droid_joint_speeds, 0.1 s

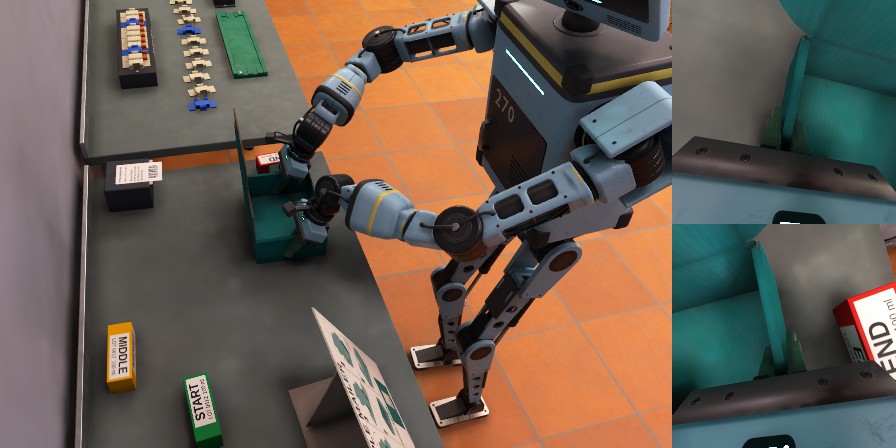R joints 68 35 -86 77 44 -53 57, 582 -235 823, 48 0 -88, 0 -100 0, 9. L joints 63 1 -73 57 25 -66 61, 588 0 833, 51 0 -86, 1 -100 0, 9. Torso joints 514. Base. Camera 753 934 1876, -20 -68 -71, -97 23 6

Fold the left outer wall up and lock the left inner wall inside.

[0.01, -0.01, 0.00, -0.02, 0.01, 0.01, -0.01, 1.00, -0.02, -0.06, 0.00, -0.16, -0.02, 0.11, -0.02, 0.95, -0.001, 0.000, 0.000, 0.00]
